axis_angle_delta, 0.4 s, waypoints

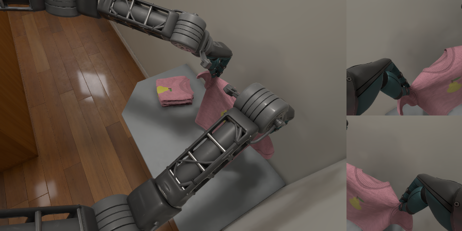R 705 -267 329, 10 -1 -100, 100 1 10, 0, tips 15 36 125, 21 50 126, 6 52 126, -13 47 121. L 705 -42 327, 10 0 -100, -100 0 -10, 0, tips 14 -37 125, 21 -49 125, 4 -48 124, -12 -47 122. Base. Camera 332 -381 816, 28 45 -85, 87 -49 2

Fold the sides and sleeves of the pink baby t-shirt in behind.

right position: 2.5 0.3 0.4; rotation: 0.02 -1.00 0.00 5.4; thumb: 0.4 3.4 -1.6; index: -0.1 -2.0 -0.9; middle: -0.1 -1.1 -0.6; ring: 0.0 0.0 0.0
left position: 2.7 0.5 0.5; rotation: -0.04 -1.00 0.00 5.7; gripper: 0.0; thumb: 0.4 -3.3 -1.5; index: -0.2 1.9 -0.9; middle: 0.1 0.6 -0.3; ring: 0.0 0.0 0.0
